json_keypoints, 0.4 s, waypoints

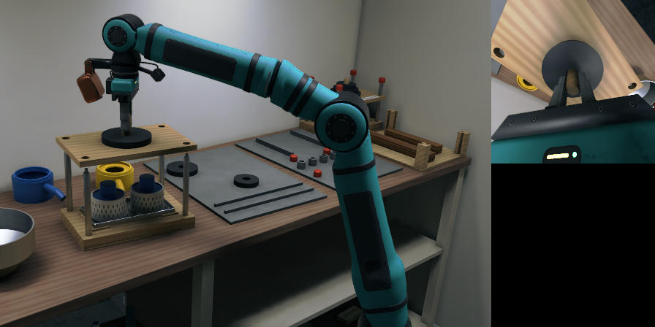R 466 575 277, 0 0 -100, -92 40 0, 22. Base. Camera -971 903 749, 85 -39 -36, -40 -92 6
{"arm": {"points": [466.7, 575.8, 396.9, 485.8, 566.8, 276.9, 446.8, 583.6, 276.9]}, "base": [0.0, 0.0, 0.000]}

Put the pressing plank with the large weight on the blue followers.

{"arm": {"points": [465.7, 574.6, 382.7, 474.8, 570.0, 262.7, 456.1, 578.0, 262.7]}, "base": [0.0, -0.1, 0.000]}
